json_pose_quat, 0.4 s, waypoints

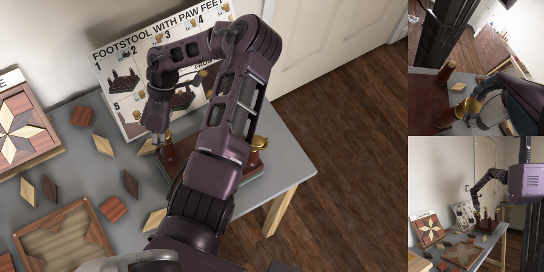R 263 -390 217, 0 0 -100, -12 99 0, 27, tips 13 19 104, 20 58 105, 5 59 105, -9 36 47, -18 35 43. Base. Camera -27 47 1314, 16 -39 -91, -93 -37 -1
{"arm": {"position": [0.263, -0.390, 0.217], "rotation": [0.002, 0.059, -0.998, -0.001], "gripper": 0.027, "thumb": [0.013, 0.019, 0.104], "index": [0.020, 0.058, 0.105], "middle": [0.005, 0.059, 0.105], "ring": [-0.009, 0.036, 0.047], "little": [-0.018, 0.035, 0.043]}, "base": [0.000, 0.000, 0.000]}

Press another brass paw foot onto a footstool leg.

{"arm": {"position": [0.263, -0.389, 0.203], "rotation": [0.001, 0.055, -0.999, 0.000], "gripper": 0.012, "thumb": [0.016, 0.051, 0.092], "index": [0.018, 0.041, 0.100], "middle": [0.005, 0.043, 0.099]}, "base": [0.000, 0.000, 0.001]}
